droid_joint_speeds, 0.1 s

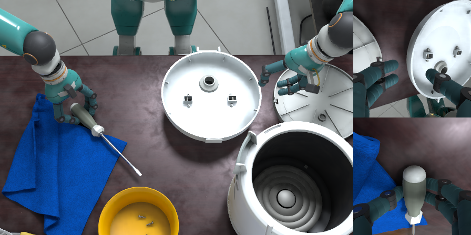R joints 118 83 -93 123 85 -55 -67, 499 -180 20, 23 24 -94, -71 70 1, 25, tips 0 -19 144, 12 23 145, -12 22 147. L joints 131 102 -98 109 -54 71 -63, 471 294 122, 0 -43 -90, -1 -90 43, 39, tips 0 28 145, 12 -28 147, -12 -28 147. Torso joints 320. Camera 988 32 1028, -43 3 -90, 2 100 2

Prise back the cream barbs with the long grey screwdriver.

[0.40, 0.14, -0.12, 0.12, 0.27, -0.12, -0.04, 0.93, 0.000, -0.007, 0.011, 0.000, 0.012, 0.005, 0.000, 0.000, 0.000, 0.03, 0.02, 0.02, 0.01, 0.01, 0.04, 0.01, 0.69, 0.000, 0.000, 0.000, 0.000, 0.000, 0.000, 0.000, 0.000, 0.000, -0.013]
